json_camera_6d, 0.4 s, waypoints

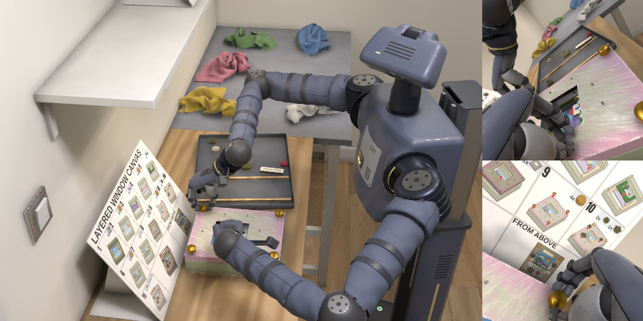R -110 133 1666, 1 82 58, -97 -13 20, 18, tips 13 29 124, 23 63 125, 6 63 125, -10 42 56, -22 42 51. L -15 233 1521, 0 63 78, 3 78 -63, 3, tips 15 -39 124, 23 -57 126, 6 -56 126, -10 -40 67, -22 -39 60. Base. Camera 1165, -2 -81 -59
{"right": {"position": [-0.110, 0.133, 1.666], "rotation": [-0.239, 0.563, -0.792, -0.971, -0.131, 0.200], "gripper": 0.018, "thumb": [0.013, 0.029, 0.124], "index": [0.023, 0.063, 0.125], "middle": [0.006, 0.063, 0.125], "ring": [-0.010, 0.042, 0.056], "little": [-0.022, 0.042, 0.051]}, "left": {"position": [-0.015, 0.233, 1.521], "rotation": [1.000, -0.023, 0.017, 0.029, 0.780, -0.626], "gripper": 0.003, "thumb": [0.015, -0.039, 0.124], "index": [0.023, -0.057, 0.126], "middle": [0.006, -0.056, 0.126], "ring": [-0.010, -0.040, 0.067], "little": [-0.022, -0.039, 0.060]}, "base": [0.000, 0.000, 0.000]}

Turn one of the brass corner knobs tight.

{"right": {"position": [-0.112, 0.134, 1.668], "rotation": [-0.314, 0.560, -0.767, -0.949, -0.171, 0.264], "gripper": 0.003, "thumb": [0.017, 0.041, 0.121], "index": [0.023, 0.058, 0.123], "middle": [0.006, 0.058, 0.123], "ring": [-0.010, 0.043, 0.056], "little": [-0.021, 0.041, 0.051]}, "left": {"position": [-0.013, 0.247, 1.529], "rotation": [1.000, -0.029, 0.008, 0.028, 0.771, -0.636], "gripper": 0.024, "thumb": [0.014, -0.017, 0.127], "index": [0.023, -0.056, 0.125], "middle": [0.006, -0.057, 0.126], "ring": [-0.010, -0.040, 0.067], "little": [-0.021, -0.040, 0.060]}, "base": [0.000, 0.000, 0.001]}
